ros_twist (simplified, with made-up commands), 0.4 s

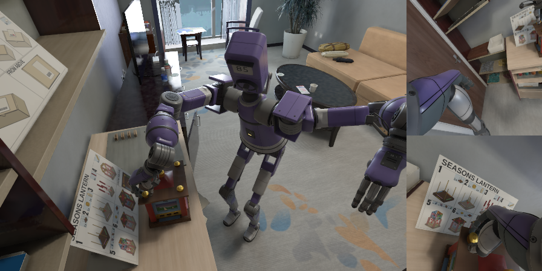R 649 -91 209, -3 4 -100, 54 -84 -5, 17, tips 12 28 124, 24 61 125, 6 61 125, -10 42 56. L 300 500 368, 0 0 -100, -100 0 0, 96, tips 15 12 123, 21 -106 124, 4 -106 125, -13 -107 122. Base. Camera 860 422 893, -57 -53 -63, -66 75 -4

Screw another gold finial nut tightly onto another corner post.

right_twist: {linear: {x: -0.002, y: 0.000, z: -0.001}, angular: {x: -0.01, y: 0.00, z: -0.90}}
right_gripper: {position: 0.002}
right_thumb: {thumb_x: 0.003, thumb_y: -0.016, thumb_z: 0.008}
right_index: {index_x: 0.002, index_y: 0.008, index_z: 0.001}
right_middle: {middle_x: -0.002, middle_y: 0.006, middle_z: 0.002}
right_ring: {ring_x: 0.000, ring_y: 0.000, ring_z: 0.000}
left_twist: {linear: {x: 0.000, y: 0.000, z: 0.000}, angular: {x: 0.00, y: 0.00, z: 0.00}}
left_gripper: {position: 0.096}
left_thumb: {thumb_x: 0.000, thumb_y: 0.000, thumb_z: 0.000}
left_index: {index_x: 0.000, index_y: 0.000, index_z: 0.000}
left_middle: {middle_x: 0.000, middle_y: 0.000, middle_z: 0.000}
left_ring: {ring_x: 0.000, ring_y: 0.000, ring_z: 0.000}
cmd_vel: {linear: {x: 0.000, y: 0.000}, angular: {z: 0.000}}
